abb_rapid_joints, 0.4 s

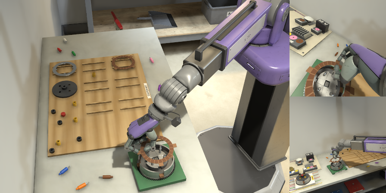R joints -24 84 90 -18 -48 50, 693 261 957, 6 21 -97, 97 -24 1, 1, tips 18 31 105, 19 63 105, 7 33 70, -8 29 64, -17 31 56. Torso joints 705. Base. Camera 997 916 1847, -32 -67 -67, -90 43 0
MoveAbsJ [-23.9,84.3,89.6,-18.2,-48.3,49.9], vmax, fine, tool0;
g_MoveTo 1.3;
Set_thumb [17.5,31.3,104.6];
Set_index [18.6,62.7,105.0];
Set_middle [6.7,32.5,69.8];
Set_ring [-8.1,28.5,64.2];
Set_little [-16.9,30.8,56.0];
Set_torso [704.8];
Set_base [0.0,0.0,0.0];

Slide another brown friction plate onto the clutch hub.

MoveAbsJ [-22.3,81.9,71.2,-13.7,-38.2,44.8], vmax, fine, tool0;
g_MoveTo 0.0;
Set_thumb [15.8,34.2,101.7];
Set_index [19.4,56.0,102.5];
Set_middle [6.7,32.5,69.7];
Set_ring [-8.4,28.7,62.7];
Set_little [-16.1,30.9,56.7];
Set_base [0.0,-0.1,0.0];
